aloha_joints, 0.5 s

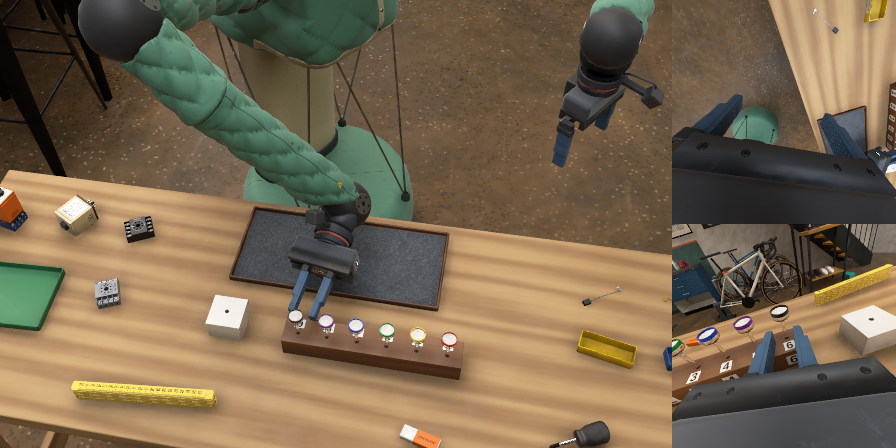R joints -41 130 3 125 31 -95 -33, 652 -632 67, 41 -89 -22, -91 -42 0, 26. L joints 101 11 -86 79 99 -98 69, 823 -144 234, 0 0 -100, 0 -100 0, 110. Torso joints 523. Camera 1232 -1063 1165, -47 42 -77, 69 72 -3
[1.762, 0.188, -1.504, 1.372, 1.729, -1.703, 1.201, 1.00, -0.718, 2.275, 0.058, 2.177, 0.542, -1.653, -0.582, 0.24, 0.523]

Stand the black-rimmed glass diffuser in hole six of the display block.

[1.761, 0.188, -1.504, 1.371, 1.729, -1.703, 1.201, 1.00, -0.540, 2.305, 0.071, 2.299, 0.652, -1.711, -0.658, 0.62, 0.523]
